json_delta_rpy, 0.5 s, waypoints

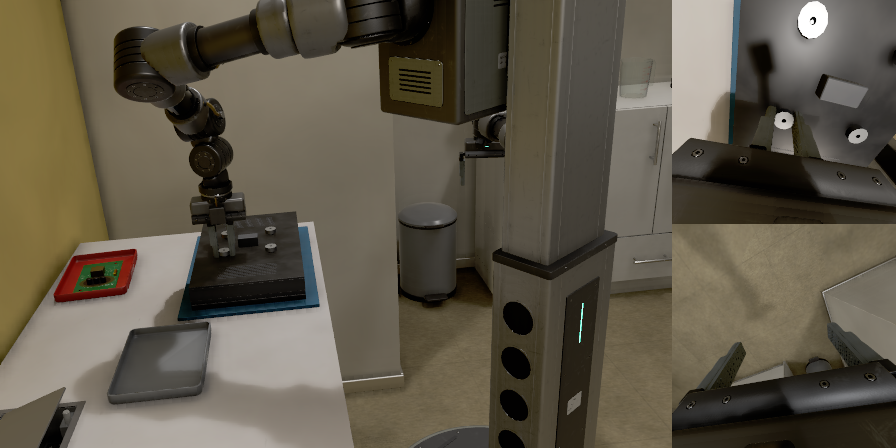R 425 -503 25, 0 0 -100, 74 68 0, 110. L 472 327 74, 0 0 -100, -56 -83 0, 23. Base. Camera -702 972 645, 72 -59 -37, -65 -76 -6

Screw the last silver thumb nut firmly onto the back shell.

{"right": {"position": {"x": -0.1, "y": 0.0, "z": 0.1}}, "left": {"position": {"x": -0.9, "y": -0.4, "z": -0.2}, "rotation": {"roll": 0.0, "pitch": 0.0, "yaw": -65.7}, "grip": 0.18}}
